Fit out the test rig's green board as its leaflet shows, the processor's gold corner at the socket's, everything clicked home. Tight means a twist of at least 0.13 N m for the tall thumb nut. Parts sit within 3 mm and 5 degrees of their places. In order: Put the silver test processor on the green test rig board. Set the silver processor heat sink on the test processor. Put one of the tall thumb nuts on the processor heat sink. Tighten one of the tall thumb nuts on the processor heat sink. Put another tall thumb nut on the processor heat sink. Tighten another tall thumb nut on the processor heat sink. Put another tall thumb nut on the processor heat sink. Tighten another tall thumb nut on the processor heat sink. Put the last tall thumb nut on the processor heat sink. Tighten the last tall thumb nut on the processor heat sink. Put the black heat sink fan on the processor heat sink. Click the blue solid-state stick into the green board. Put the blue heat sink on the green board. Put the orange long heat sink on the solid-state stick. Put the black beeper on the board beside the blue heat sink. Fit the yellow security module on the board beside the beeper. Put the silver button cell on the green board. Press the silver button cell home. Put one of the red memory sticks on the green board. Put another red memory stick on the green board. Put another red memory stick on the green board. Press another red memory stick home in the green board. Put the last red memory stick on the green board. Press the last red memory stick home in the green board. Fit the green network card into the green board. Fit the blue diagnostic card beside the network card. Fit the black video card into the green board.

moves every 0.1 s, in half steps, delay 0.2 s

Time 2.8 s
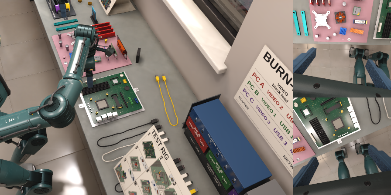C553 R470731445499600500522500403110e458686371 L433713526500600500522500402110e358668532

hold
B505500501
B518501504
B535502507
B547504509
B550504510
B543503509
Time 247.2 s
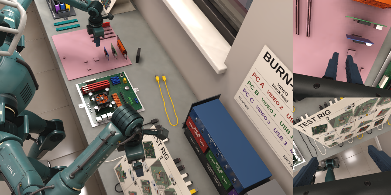C553 R519704346516599504523500403110e460689304 L468770536501600499541499409018e395705549

L494506632
L494510632e520502497
L495512621e532500495
L495516605
L497520574
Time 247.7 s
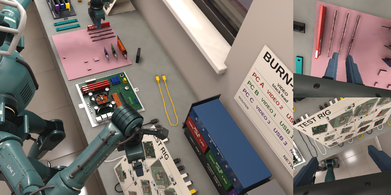C553 R519704346517599504523500403110e460689304 L466772571501600498542498409018e394706549

L500522546
L502514519
L502506506
hold
hold
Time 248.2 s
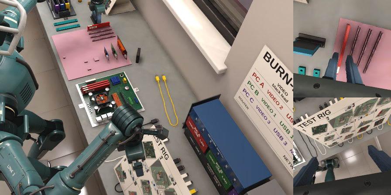C553 R519704346516599504523500403110e460689304 L465776585501600499541498409018e401708547

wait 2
L500512500500498500500
L502526499
L502530499
L500524500
L500514500
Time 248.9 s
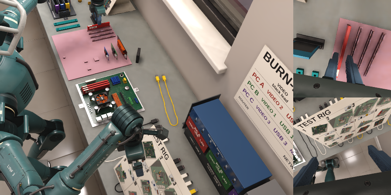C553 R519704346516599504523500403110e460689304 L466779585501600499542499409018e402709547

hold
hold
L500500500500500500482
hold
hold
hold
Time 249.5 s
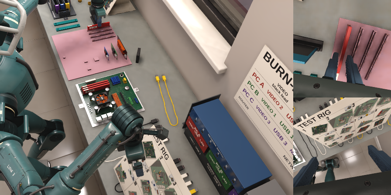C553 R519704346516599504523500403110e460689304 L466782585501600499542499409017e402711547

hold
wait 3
L500486500
L500474500
L499462496
L500460487
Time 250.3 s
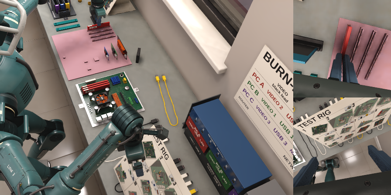C553 R519704346516599504523500403110e460689304 L466781585501600499542499409005e402711547

L502462460
L505468428
L506474397e464484505
L507476375e471486505
L507480363e481488502
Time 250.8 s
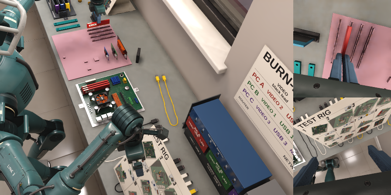C553 R519704346516599504523500403110e460689304 L466772577501600500542499409005e397707548

L506486361e493492501
L506490361
L506492361
L507494360
L507496360e550488489
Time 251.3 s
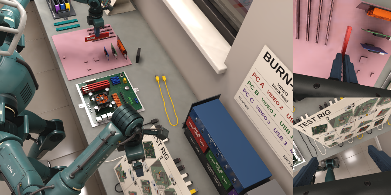C553 R519704346516599504523500403110e460689304 L468767543501600500542500409005e392704549

L507500360
L507504363
L507510363
L507514365
L505524377e585500459
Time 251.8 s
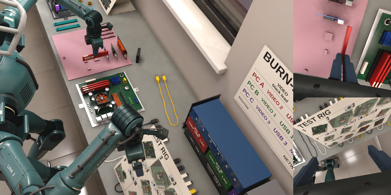C553 R519704346517599504523500403110e460689304 L469766507501600500542500409005e406702546

L503532394e575504459
L503536429e552512469
L501536462e529514482
L502524486e511508494
hold
